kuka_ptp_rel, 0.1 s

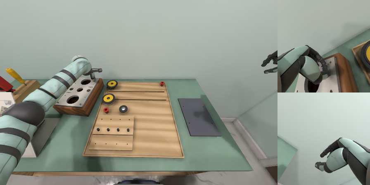R joints 30 73 29 111 90 -105 59, 519 -474 315, 34 -6 -94, 92 -18 34, 9, tips 13 24 104, 13 55 106, 5 37 62. L joints 74 44 -40 58 62 -83 70, 734 309 79, 0 0 -100, -93 -36 0, 0, tips 15 -32 90, 16 -44 91, 5 -37 56. Torso joints 162. Base. Head 0 33. Camera 204 -1 515, 69 0 -73, 0 -100 0

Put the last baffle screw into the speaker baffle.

R: GRIP(9.4)
L: PTP_REL {A1 0.04, A2 0.15, A3 0.10, A4 0.27, A5 0.18, A6 -0.33, A7 0.12}
